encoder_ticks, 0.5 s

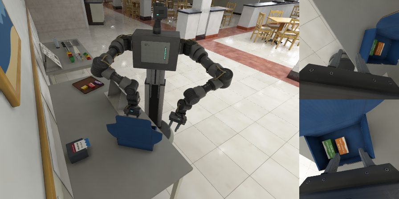R joints 87 13 -117 99 -62 -22 3, 518 -105 924, 25 0 -97, -13 -99 -3, 59. L joints 79 36 -105 100 -51 -15 -33, 534 183 921, 19 -27 -95, -6 -96 26, 41. Torso joints 858. Base. Camera 1301 96 1764, -78 -8 -62, -12 99 3
3037,2192,721,3180,1341,1803,2084,59,2948,2453,850,3186,1471,1881,1668,41,858,0,0,2048

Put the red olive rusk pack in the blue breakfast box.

3070,2469,687,3380,1357,1738,2158,59,2948,2452,851,3187,1470,1880,1669,41,858,0,0,2048
